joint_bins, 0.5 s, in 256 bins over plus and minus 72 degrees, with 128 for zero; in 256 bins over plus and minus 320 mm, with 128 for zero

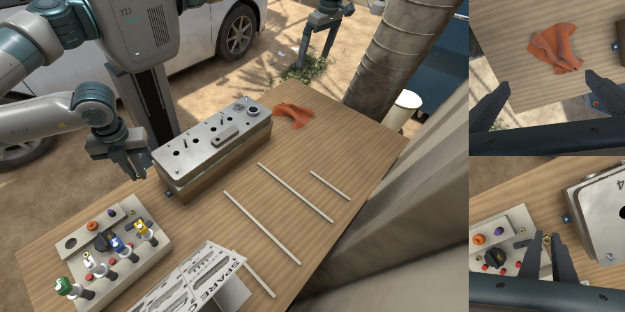R joints 81 61 -81 126 88 -94 -84, 479 -309 938, 0 0 -100, 52 86 0, 15. L joints 101 68 -90 105 97 -99 27, 545 447 1039, 0 0 -100, -18 -98 0, 128. Torso joints 692. Base. Camera 918 -356 1482, -43 43 -79, 70 72 1

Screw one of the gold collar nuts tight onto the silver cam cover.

138 106 129 110 134 122 50 0 128 128 128 128 128 128 128 254 128 128 128 128
